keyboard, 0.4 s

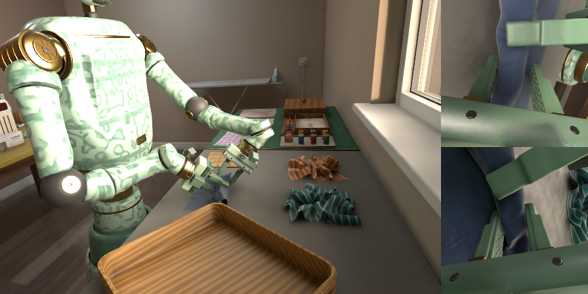R -30 426 829, 77 62 14, 63 -77 -9, 26. L -26 420 869, -65 74 -16, -76 -64 12, 38. Base. Camera 454, -3 33 95, 100 8 0

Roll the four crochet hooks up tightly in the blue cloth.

R> x1 L> d2 f2 x5
